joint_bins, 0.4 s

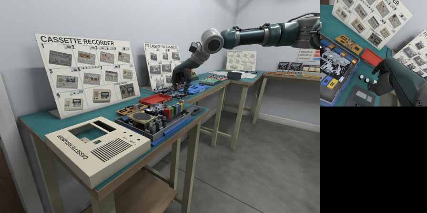R joints 116 69 -118 110 72 -54 45, 555 -275 97, 1 1 -100, 100 6 1, 15, tips 15 26 124, 15 68 125, 6 43 74, -10 40 65, -21 39 59. Torso joints 555. Base. Camera 180 279 253, 62 -70 -34, -74 -67 3

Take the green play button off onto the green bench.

129 104 131 168 103 107 196 42 128 128 128 128 128 128 128 128 128 128 128 129 128 128 128 127 128 128 128
